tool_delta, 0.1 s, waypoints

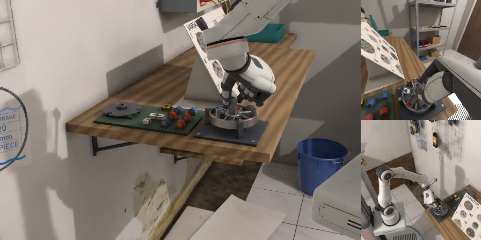R 141 377 1095, -23 83 51, 89 -3 46, 7, tips 21 45 177, 22 84 179, 9 64 90, -14 60 80, -31 60 73. Base. Camera 473, 0 37 93, 100 1 0

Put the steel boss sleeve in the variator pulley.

R499500502501500499493t502516496i503485495m500499501r500500500l501499501 B500500500
